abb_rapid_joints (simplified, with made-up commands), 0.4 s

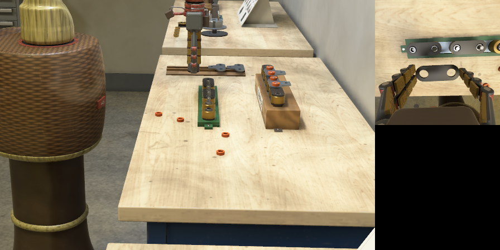R joints -24 10 37 106 3 27 9, 451 197 115, 0 2 -100, 22 -98 -2, 100. Torso joints 328. Base. Camera 891 -1743 623, -22 92 -34, 97 23 1
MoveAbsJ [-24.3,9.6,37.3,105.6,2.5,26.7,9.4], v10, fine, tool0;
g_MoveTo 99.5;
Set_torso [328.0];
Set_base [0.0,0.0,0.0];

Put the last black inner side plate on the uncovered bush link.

MoveAbsJ [-8.6,11.8,36.5,102.7,1.1,28.5,-4.6], v400, fine, tool0;
g_MoveTo 90.9;
Set_base [0.1,-0.1,0.0];
